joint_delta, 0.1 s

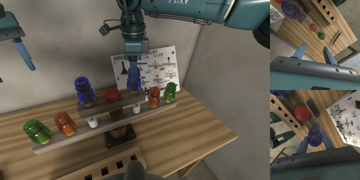R joints 115 9 -98 77 -65 93 -23, 465 5 318, -1 -1 -100, 100 0 -1, 47. L joints 127 63 -93 108 116 -113 -78, 368 300 383, 0 0 -100, -80 60 0, 59. Torso joints 357. Base. Head 0 40. Camera 114 0 535, 76 0 -64, 0 -100 0

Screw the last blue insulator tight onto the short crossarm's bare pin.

R520498471506518477770490 L499500500501499501500500 B500500500 E501500
